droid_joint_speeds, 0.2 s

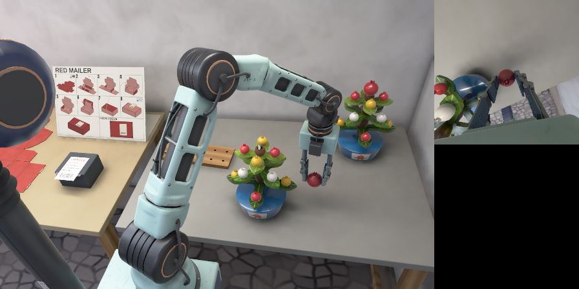R joints 23 34 -22 95 15 54 -37, 437 -331 129, 1 -1 -100, -23 -97 1, 44. Torso joints 287. Base. Camera -312 -261 890, 73 22 -64, 20 -97 -10

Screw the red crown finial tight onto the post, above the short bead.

[0.10, -0.05, 0.15, -0.25, -0.16, 0.28, -0.57, 0.75, 0.000, 0.000, 0.000, 0.00]
